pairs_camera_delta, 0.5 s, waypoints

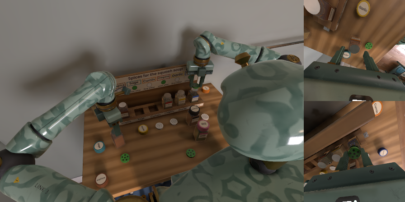R 217 -82 765, 2 72 69, 100 -3 0, 36. L -147 102 603, 2 73 69, 55 57 -61, 58. Base. Camera 609, -2 -72 -69

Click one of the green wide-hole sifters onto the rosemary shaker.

R: position x=+1 y=+10 z=+10 rotation rx=+0.0 ry=+0.1 rz=+0.1 grip=-11 | L: position x=+0 y=+0 z=+0 | base forward=+0 left=+0 turn_left=+0.0
